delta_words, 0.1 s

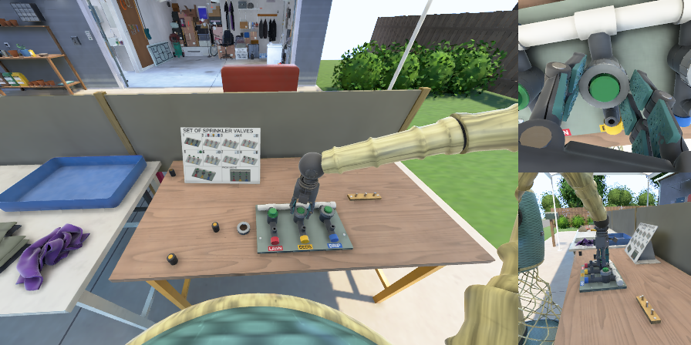R 172 579 437, 0 100 1, 92 0 -39, 51. Base. Head 0 41. Camera 666, 0 65 76, 100 0 0

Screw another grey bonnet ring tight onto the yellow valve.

R down 1 near 2 cw 20 close 6 B500500500
